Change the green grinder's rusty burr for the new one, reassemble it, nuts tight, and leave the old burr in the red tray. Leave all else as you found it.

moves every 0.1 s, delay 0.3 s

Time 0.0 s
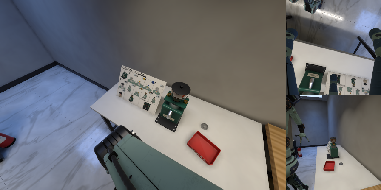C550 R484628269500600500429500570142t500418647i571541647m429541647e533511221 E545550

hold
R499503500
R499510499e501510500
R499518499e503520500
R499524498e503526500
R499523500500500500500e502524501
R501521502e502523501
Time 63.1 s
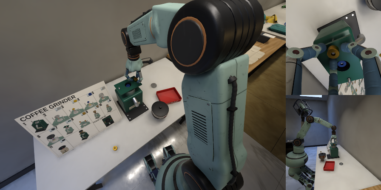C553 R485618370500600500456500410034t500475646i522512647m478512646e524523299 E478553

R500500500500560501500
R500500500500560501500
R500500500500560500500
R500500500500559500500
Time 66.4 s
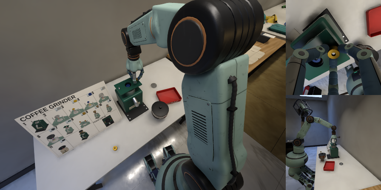C553 R485618370500600500590500457021t500482648i516510648m483509647e524523299 E478553

R500499500500440499500t500516492m521491488
R500499501500440499500m521492488
R500499501499439500500
R500499501499440500500
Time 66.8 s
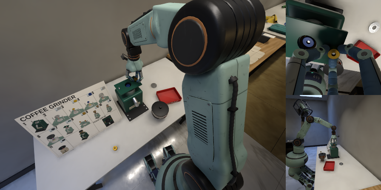C553 R485618370500600500590500544018t500483646i515510646m484507646e525523299 E478553

R500499501500440500500
R499499500500440500500
R499499500500439500500m521493488
R499499500500441499500
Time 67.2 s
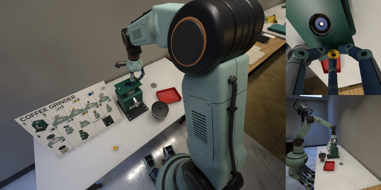C553 R485618370500600500522500598018t500483646i515509646m484507646e524523300 E478553

R499499500500440499500
R499499500499440500500m522494488
R499499500499440500500
R499499500500440500500
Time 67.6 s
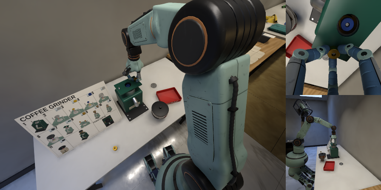C553 R485618370500600500438500578018t500484646i515509646m484507646e524523299 E478553

R499498499500440500500
R499499499500440499500
R499499499500441499500
R500498499500440500500
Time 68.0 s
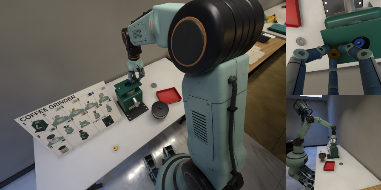C553 R485618371500600500400500500018t500483646i515509646m485508646e524523299 E478553

R500499499499440500500
R500499499500440500500
R500498499500439500500
R500498499500445500500
